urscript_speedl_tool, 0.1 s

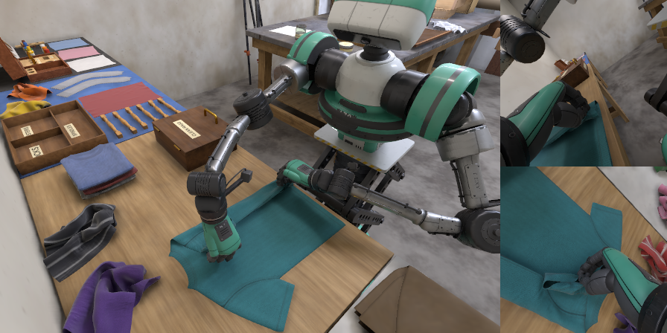R -74 608 434, -29 88 37, 57 48 -67, 0, tips 16 48 121, 21 57 125, 5 56 125, -12 51 122, -28 54 109. L 126 606 675, -29 89 36, 58 46 -67, 0, tips 15 -52 119, 22 -55 124, 4 -52 123, -12 -51 122, -28 -52 109. Base. Camera 641, 0 63 78, 100 0 0

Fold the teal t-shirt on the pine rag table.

speedl(in_tool([-0.001, 0.035, 0.001, 0.00, 0.00, 0.00]), a=5) # right
rq_move(255) # right
set_thumb([0.000, 0.000, 0.000]) # right
set_index([0.000, 0.000, 0.000]) # right
set_middle([0.000, 0.000, 0.000]) # right
set_ring([0.000, 0.000, 0.000]) # right
set_little([0.000, 0.000, 0.000]) # right
speedl(in_tool([0.007, 0.035, -0.012, 0.00, 0.00, 0.00]), a=5) # left
rq_move(255) # left
set_thumb([0.000, 0.000, 0.000]) # left
set_index([0.000, 0.000, 0.000]) # left
set_middle([0.000, 0.000, 0.000]) # left
set_ring([0.000, 0.000, 0.000]) # left
set_little([0.000, 0.000, 0.000]) # left
set_base([0.000, 0.000, 0.00])
